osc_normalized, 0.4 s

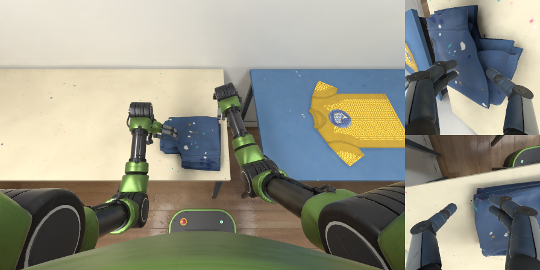R 645 -95 911, -1 0 -100, -100 7 1, 59, tips 0 -38 146, 12 37 146, -12 37 147. L 500 158 905, -1 -58 -82, 10 81 -58, 52, tips 0 34 145, 12 -35 146, -12 -35 146. Base. Head 0 63. Camera 97 1 1724, 45 0 -89, 0 -100 0

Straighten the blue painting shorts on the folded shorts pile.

[-0.027, 0.056, -0.015, -0.002, 0.033, 0.015, 0.06, 0.000, 0.000, 0.000, 0.000, 0.000, 0.000, 0.000, 0.000, 0.000, 0.109, -0.009, 0.056, 0.184, -0.181, -0.302, 0.05, 0.000, 0.050, 0.008, 0.000, -0.034, 0.007, 0.000, -0.034, 0.007, 0.000, 0.000, 0.000, 0.000, 0.000]
